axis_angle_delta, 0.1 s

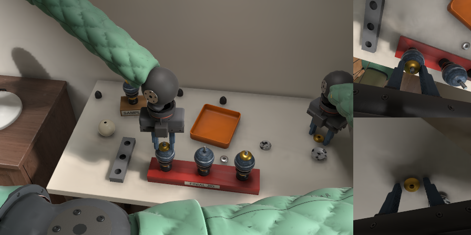R 799 -625 13, 0 0 -100, -63 -78 0, 46. L 540 -197 138, 0 0 -100, 23 -97 0, 31. Base. Camera -78 -430 913, 67 21 -71, 28 -96 -2

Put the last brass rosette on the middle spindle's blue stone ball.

right position: 0.0 0.0 0.0; rotation: 0.13 0.12 -0.98 0.5; gripper: 2.1
left position: 0.0 0.0 0.0; rotation: 0.06 -0.97 0.23 0.1; gripper: 2.1
